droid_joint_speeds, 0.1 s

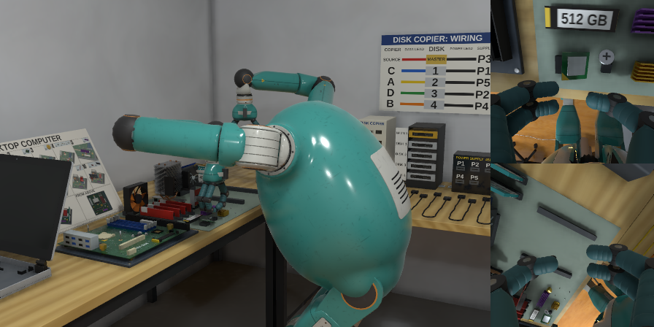R joints 111 110 -65 123 -67 96 17, 379 -364 180, 0 0 -100, -91 -43 0, 30, tips 0 -24 130, 12 23 131, -12 23 131. L joints 117 44 -79 133 -87 88 20, 306 42 42, 1 8 -100, -9 -99 -8, 28, tips 0 23 130, 12 -22 131, -12 -22 131. Torso joints 377. Base. Camera -416 1470 500, 39 -90 -19, -92 -40 -1

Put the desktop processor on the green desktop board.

[0.00, 0.00, 0.00, 0.00, 0.00, 0.00, 0.00, 0.76, 0.000, 0.000, 0.000, 0.000, 0.000, 0.000, 0.000, 0.000, 0.000, -0.05, 0.02, -0.01, -0.04, -0.06, -0.03, -0.10, 0.78, 0.000, 0.000, 0.000, 0.000, 0.000, 0.000, 0.000, 0.000, 0.000, 0.000, 0.000, 0.000, 0.00]
